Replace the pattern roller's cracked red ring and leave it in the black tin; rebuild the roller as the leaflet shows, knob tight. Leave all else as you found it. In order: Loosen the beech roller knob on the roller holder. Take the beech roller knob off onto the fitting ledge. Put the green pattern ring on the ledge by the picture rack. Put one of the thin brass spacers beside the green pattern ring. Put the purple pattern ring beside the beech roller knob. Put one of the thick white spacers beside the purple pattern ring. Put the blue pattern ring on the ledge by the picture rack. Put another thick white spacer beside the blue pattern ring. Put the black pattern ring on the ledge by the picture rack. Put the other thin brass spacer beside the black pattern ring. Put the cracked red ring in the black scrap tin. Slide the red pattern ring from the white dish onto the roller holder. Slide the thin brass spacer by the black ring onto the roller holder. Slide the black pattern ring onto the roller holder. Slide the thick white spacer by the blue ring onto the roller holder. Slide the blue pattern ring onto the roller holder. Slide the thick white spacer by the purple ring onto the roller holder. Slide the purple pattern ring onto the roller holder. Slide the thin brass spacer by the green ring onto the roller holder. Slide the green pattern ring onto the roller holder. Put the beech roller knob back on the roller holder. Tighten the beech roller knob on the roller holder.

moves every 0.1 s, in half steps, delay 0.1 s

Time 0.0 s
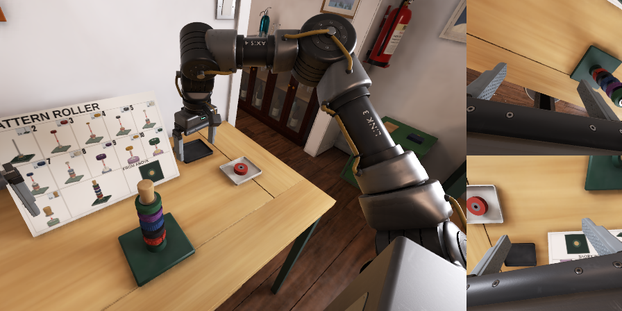C538 R490599382500600500434500425110e550521365 L423580298500600500565500576110e444508237

hold
R500498500 L500498500
R500490500e500490500 L500490500e500490500
R500480500e500480500 L500480500e500480500
R500468500e500468500 L500468500e498468499
R501460498e500460500 L501460498e498460499
R501452498e500454500 L501452498e502452501
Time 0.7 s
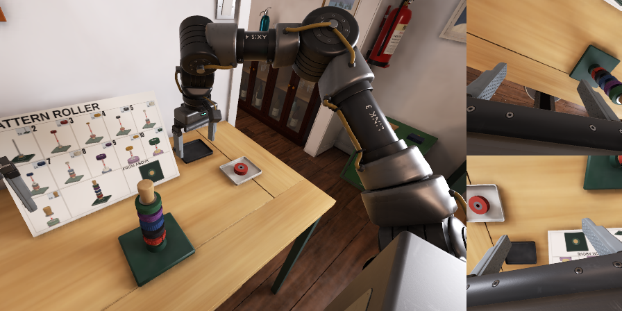C538 R490595382500600500434500425110e550518365 L423576298500600500565500576110e445505237

R500444500e501450498 L500444500e506450502
R500442500e499448496 L502442501e508448503
R500448500e499450497 L502446501e504452501
R501454498e500454500 L501454498e500454500
R500454500e500454500 L498454499e500454500
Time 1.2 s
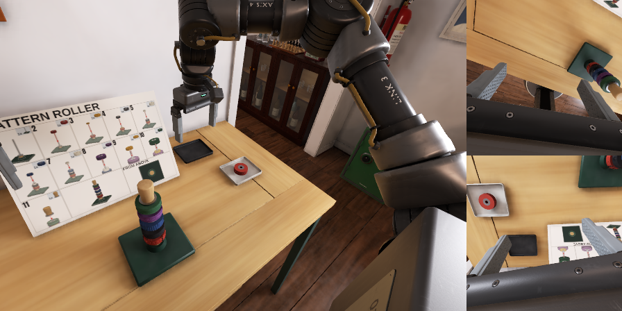C538 R490582382500600500434500425110e550505365 L423563298500600500566500576110e446493237

R500452500e500454500 L500454500e500454500
R500454500e500454500 L500454500e500456500
R501454498e500454500 L502454501e500456500
R500456500e500456500 L500456500e500456500
R500458500e499456502 L500458500e498456499
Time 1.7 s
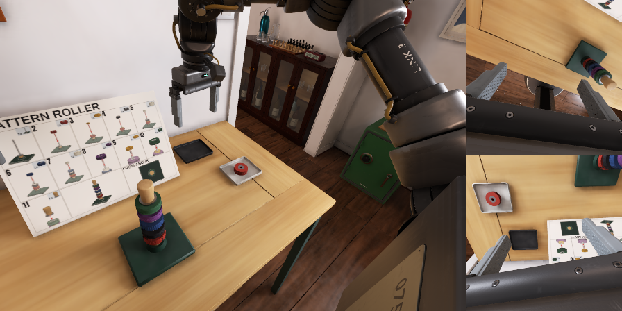C538 R490569382500600500434500425110e550492365 L423551298500600500565500576110e446479237

R500456500e500454500 L500456500e498454499
R500454500e500454500 L500454500e500454500
R500450500e500454500 L501450498e502452501
R501454498e500456500 L501454498e500454500
R501456498e500454500 L500454500e498454499
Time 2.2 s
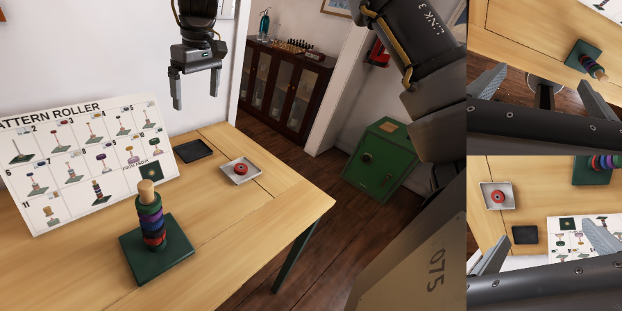C538 R490559382500600500434500425110e550483365 L423541298500600500565500576110e446470237

R500454500e500452500 L500454500e500454500
R500454500e500454500 L500454500e500454500
R500454500e500456500 L500454500e500454500
R500454500e500454500 L500454500e500454500
R500454500e500454500 L500454500e498454499
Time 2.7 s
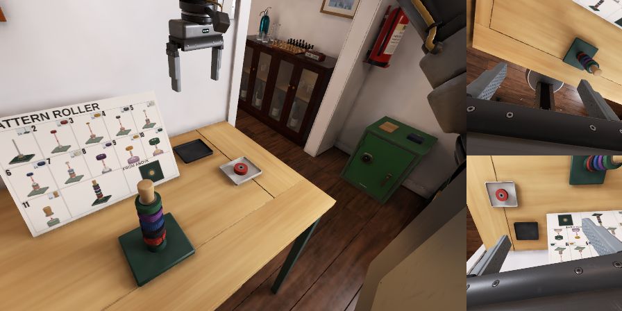C538 R490547382500600500434500425110e550469365 L423528298500600500565500576110e446456237

R500454500e502454501 L501456498e498454499
R501458498e501456503 L501458498e496456499
R500466500e501460504 L500466500e492460497
R500476500e501472504 L500476500e494470498
L500488500
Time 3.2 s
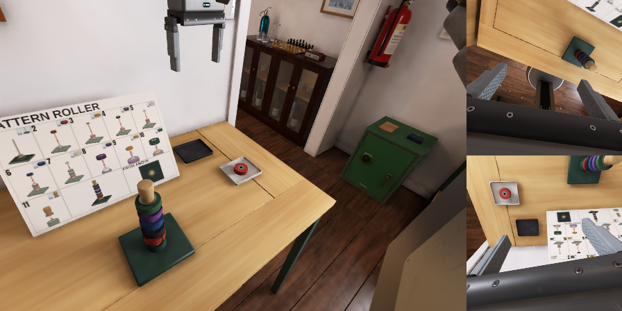C538 R490538382500600500434500425110e550460365 L423519298500600500565500576110e445448237

R500496500
hold
hold
hold
R498506489500496500500
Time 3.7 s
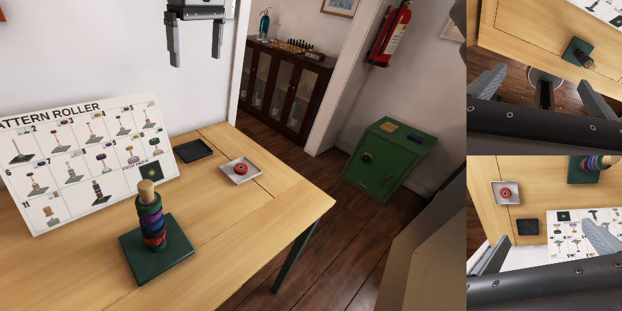C538 R490536382500600500434500425110e550459365 L423518298500600500565500576110e445446237

R492516474500492500500
R483532450500484500500
R473544430500476500460
R468556413500468500460
R465562404500466500460e459520490
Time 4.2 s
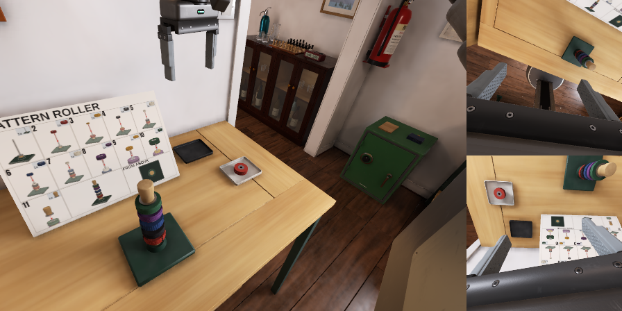C538 R487542374500600500442500418110e548461366 L423517298500600500565500576110e445446237

R463564399500466500500e453520484
R464562399499466502500e446524480
R464564399497464501500e443530476
R465562404497466501460
R466560406500468500468
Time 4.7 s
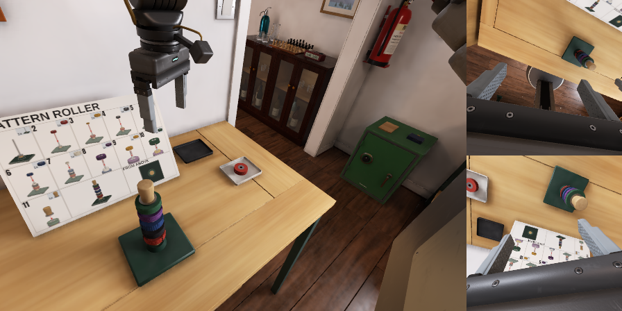C538 R477558350500600500468500405092e535467362 L423518298500600500565500576110e444446237

R469554416500472500500
R477540437500478500500
R486526459499486502500
R494512481499492502500
hold
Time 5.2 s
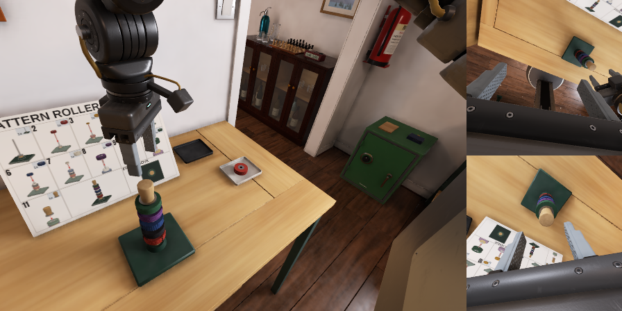C538 R470570332500600500490500401060e522474354 L423518298500600500565500576110e445446237

hold
hold
hold
R500504500500504500490
R500508500500510500500
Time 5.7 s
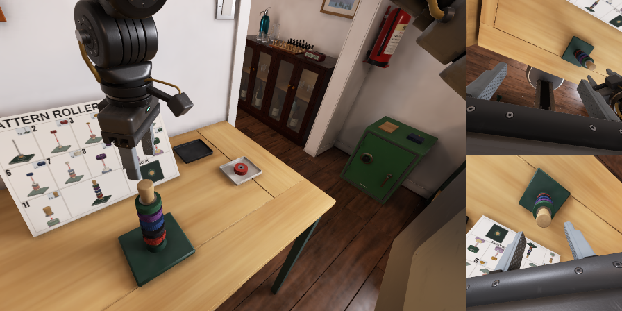C538 R470570331500600500491500400060e522474354 L423517298500600500565500576110e444446237

R499518502500520500500
R499526502500528500500e491518501
R497536501500532500500
R497542501500534500500
R497550501500528500500
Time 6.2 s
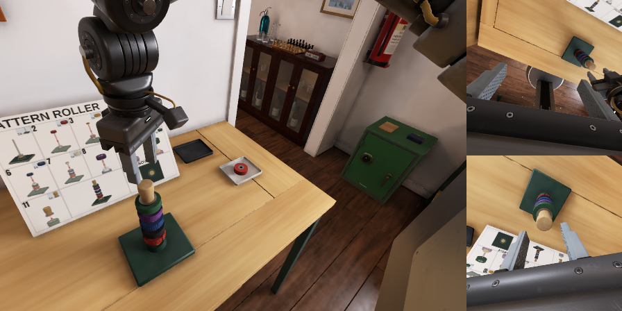C538 R470575332500600500474500404050e521478355 L423517298500600500565500576110e444446237

R500558500500520500500
R500560500500510500500
R500556500
R500538500e492538504
R500520500e499530508
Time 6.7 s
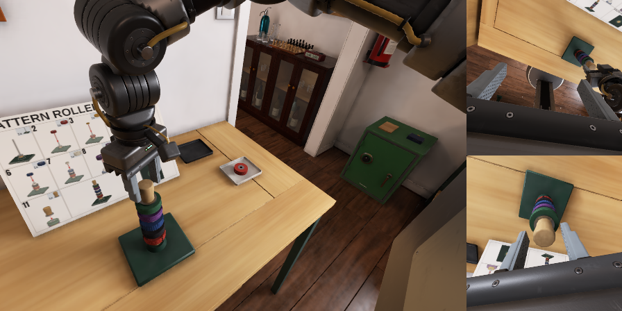C538 R470589332500600500459500409050e517489356 L423517298500600500565500576110e444446237

R500508500
hold
hold
R501498498500500500460
R501498498500500500460
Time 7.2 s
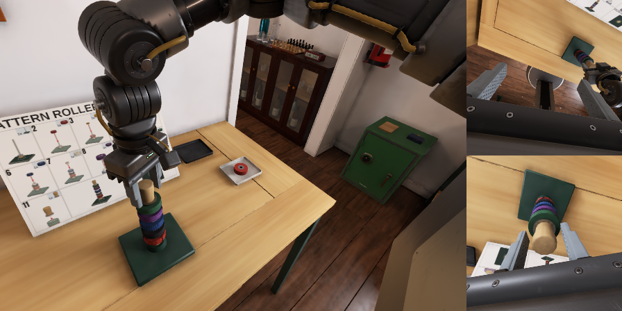C538 R470592332500600500459500409050e517493357 L423517298500600500565500576110e445446237

R500500500500500500460
hold
R500500500500500500466
hold
hold
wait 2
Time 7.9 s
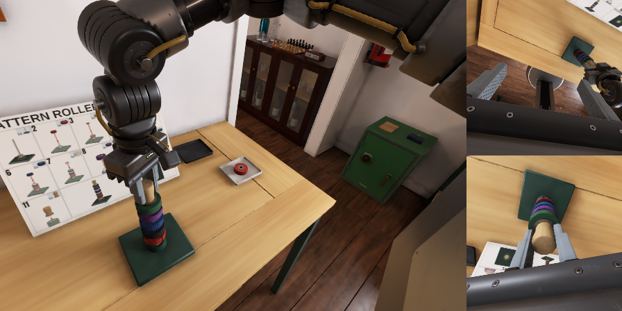C538 R470592332500600500459500409030e517493357 L423517298500600500565500576110e444446237

hold
R501500498500464500500
R501500498500428500500
R501500498500398500500e496476488
R501500498500386500500
R501500498500380500500
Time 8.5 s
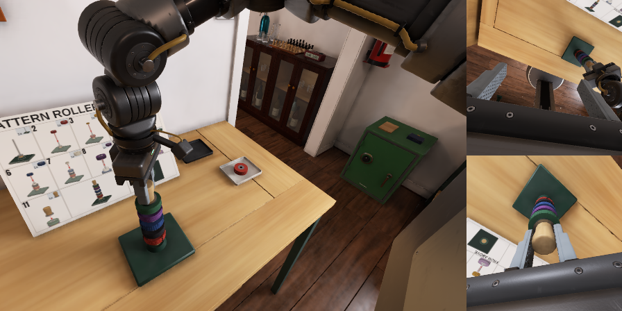C538 R470592332500600500519500402030e517490355 L423517298500600500565500576110e444446237

R501500498500378500500e494472481
R501500498500378500500e496478486
R501500498500378500500
R501500498500378500500e500500500
R501500498500378500500
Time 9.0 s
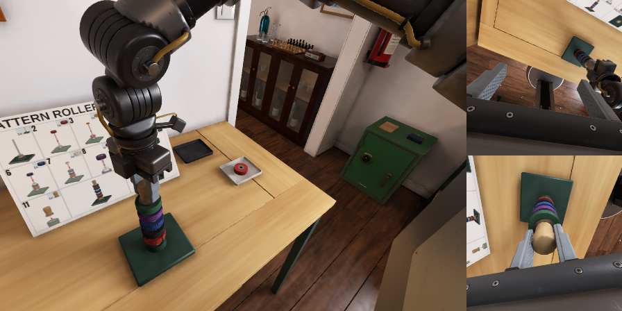C538 R470591332500600500594500467030e516485353 L423518298500600500565500576110e444446237

R501500498500378500500e501508504
R501500498500378500500
R501500498500378500500e501508504
R501500498500378500500
R501500498500378500500e500502500
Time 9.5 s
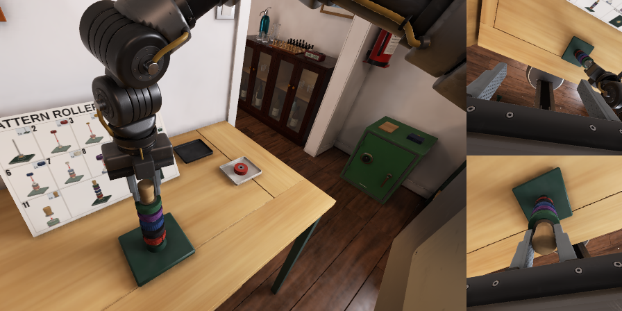C538 R470591332500600500583500556030e516485353 L423517298500600500565500576110e444446237

R501500498500378500500e500500500
R501500498500378500500e501502503
R501500498500376500500e498502499
R501500498500376500500e500500500
R501500498500380500500e499506502
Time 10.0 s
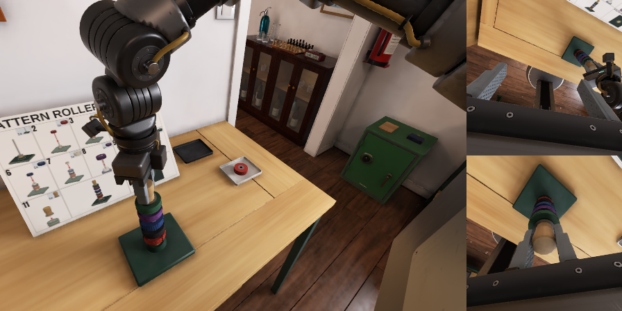C538 R470591332500600500492500600030e516485353 L423517298500600500565500576110e444446237

R501500498500380500500
R501500498500378500500e500502500
R501500498500378500500e500500500
R501500498500376500500e499504502
R501500498500376500500e499498497
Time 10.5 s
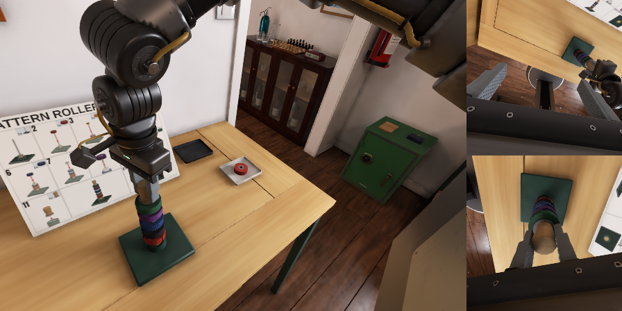C538 R470591332500600500411500545030e516485353 L423517298500600500565500576110e445446237

R501500498500380500500
R501500498500388500500
R501500498500404500500
R501500498500440500500
hold
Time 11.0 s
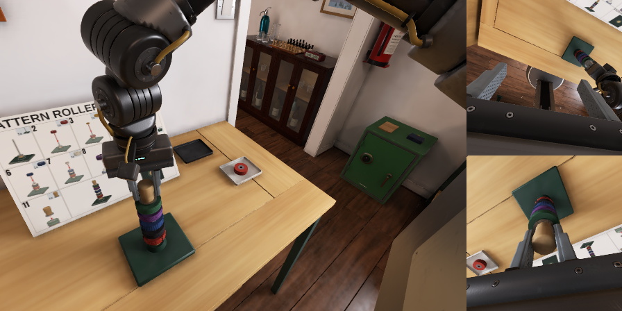C538 R470591332500600500412500453030e515482350 L423517298500600500565500576110e445446237

hold
R501500498500500500500
hold
R501500498500502500512
R501500498500506500500
R501500498500524500500
R500500500500552500500
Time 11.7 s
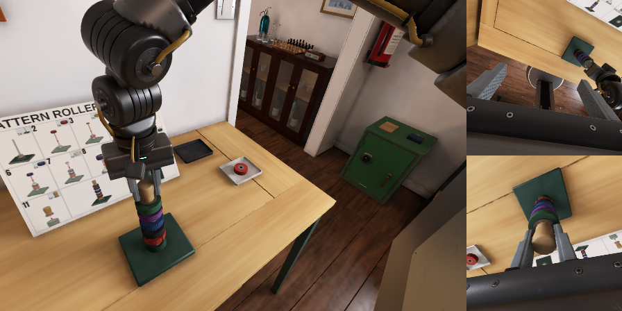C538 R470591331500600500412500453042e515482350 L423517298500600500565500576110e445446237

R499498502500580500500
R499500502500602500500
R502500501500616500500
R502500501500620500500
R500500500500622500500
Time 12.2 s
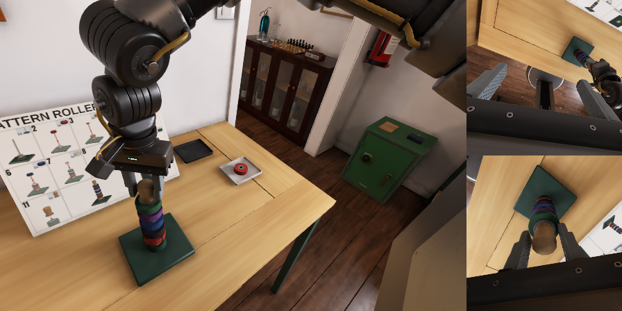C538 R470591332500600500404500529042e517488355 L423517298500600500565500576110e445446237

R500500500501622498500
R500500500501622498500e501522509
R500500500500622500500
R500500500502622501500
R500500500500620500500
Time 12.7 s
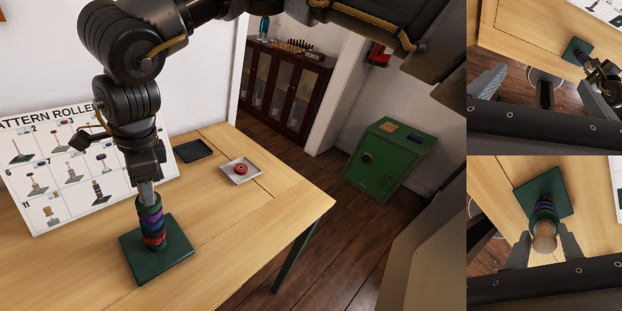C538 R470591332500600500477500597042e518495358 L423517298500600500565500576110e445446237

R500500500500620500500
R500500500500622500500e499514502
R501500498500622500500e500500500
R501500498500622500500
R501500498500622500500e500500500
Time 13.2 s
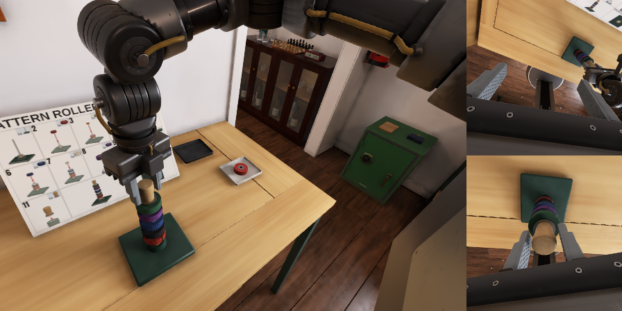C538 R470591332500600500564500577042e518498359 L423517298500600500565500576110e444446237

R500500500501622498500
R500498500501622498500e496496494
R501500498500622500500e500500500
R500498500500622500500e497490495
R502500501500622500500e500500500
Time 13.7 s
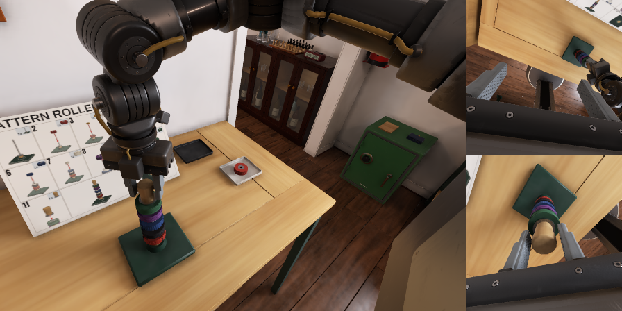C538 R469591332500600500598500483042e518498359 L423517298500600500565500576110e444446237

R502500501500622500500e500500500
R500500500500622500500e500500500
R500500500500622500500
R500500500500622500500e500502500
R500500500500614500500e500502500
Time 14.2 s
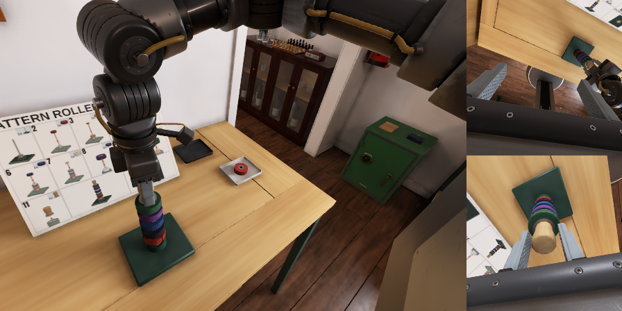C538 R470591332500600500525500403042e518499360 L423517298500600500565500576110e444446237

R500498500500598500500
R501500498500568500460
R500500500500530500460
R500500500500484500460
R500500500500442500500e496482492
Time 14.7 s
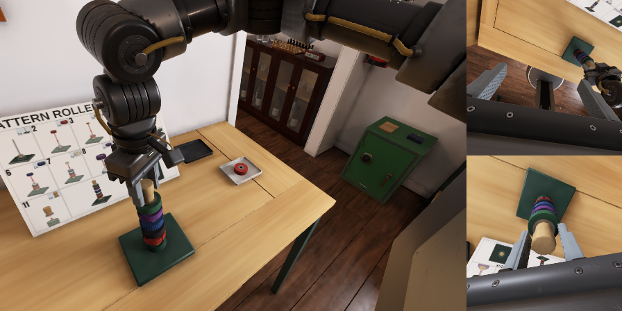C538 R470591332500600500467500406042e518500360 L423517298500600500565500576110e444446237

R501500498500410500469
R501500498500390500500
R501500498500380500500
R501500498500376500500e496470488
R501500498500378500500
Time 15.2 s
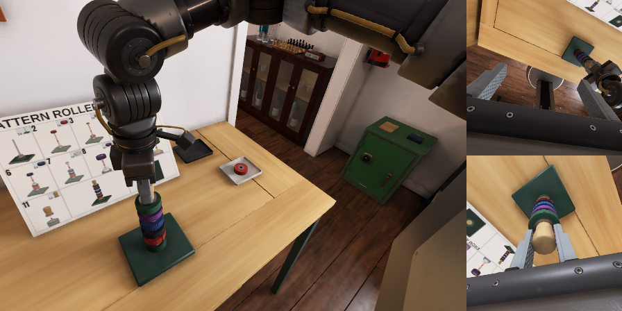C538 R470591332500600500548500412030e518494358 L423517298500600500565500576110e444446237

R501500498500378500500
R501500498500378500500e496472486
R501500498500378500500
R501500498500378500500
R501500498500378500500
